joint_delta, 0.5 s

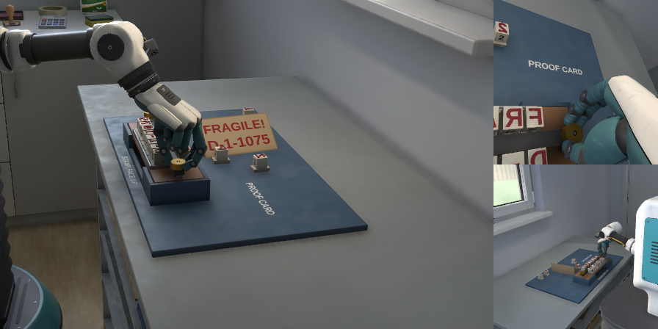R joints 31 31 65 18 -62 14, 564 -525 84, 0 1 -100, 90 -43 0, 16, tips 13 31 124, 24 60 124, 7 64 126, -10 42 56, -22 41 51. Torso joints 412. Base. Camera 473 -1571 548, 18 89 -41, 98 -18 5

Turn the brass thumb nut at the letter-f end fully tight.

R512464485364470675485t509535484i497486495m498479489r500501499l500501499 B500500500
